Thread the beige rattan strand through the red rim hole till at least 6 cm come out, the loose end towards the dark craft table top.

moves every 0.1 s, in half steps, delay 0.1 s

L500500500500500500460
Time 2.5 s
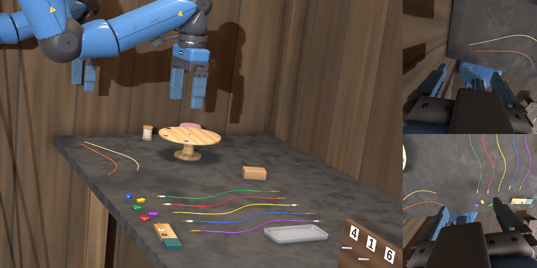C514 R501581637500600500550500413094e434547602 L426594722500600500550500413094e358555685

L503502498500506500460
L509508496500514503460
L517514493501524504500
L523520491502532506460
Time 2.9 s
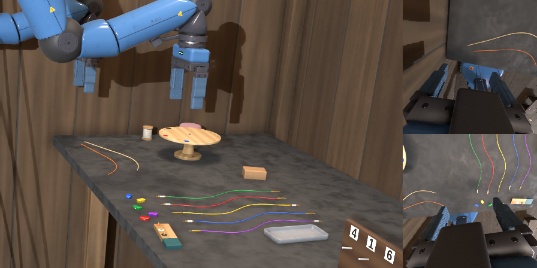C514 R501581637500600500550500413094e434547602 L427596722499600500543501410082e359555685

L523522491500534507473
L523524491500534507500
L520524491500536507500
L520524491502536506500
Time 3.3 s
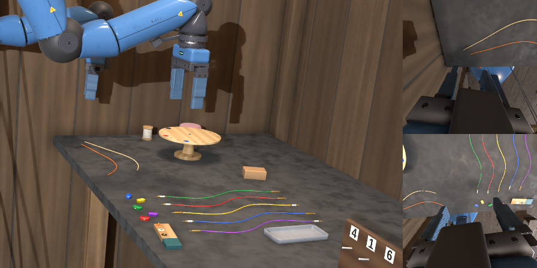C514 R501581637500600500550500413094e434547602 L433601720493600502518503402048e364554686

L519526492502536506500
L519528492500536507500
L518528495499534506500
L518530495499534506500
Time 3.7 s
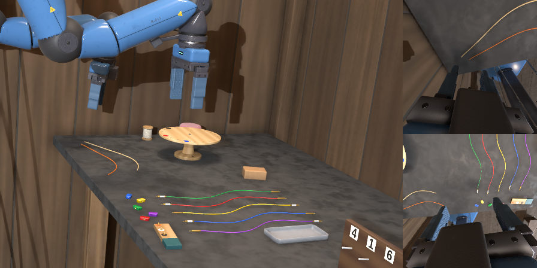C514 R501581637500600500550500413094e434547602 L437607718488599505490503401048e369552686

L515530494502536506500
L514530495502536506500
L514530495500534507500
L512532496500534507500
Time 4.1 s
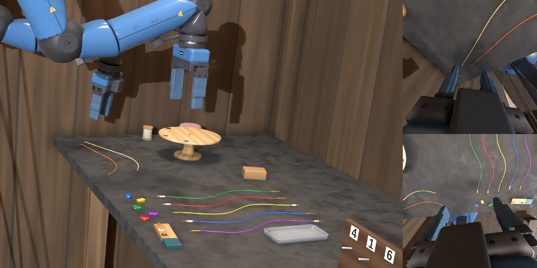C514 R501581637500600500550500413094e434547602 L440614717485599508464503407048e373551686

L508530497501532504500
L508526497501528504500
L506520498501522504500
L503514500500516503500
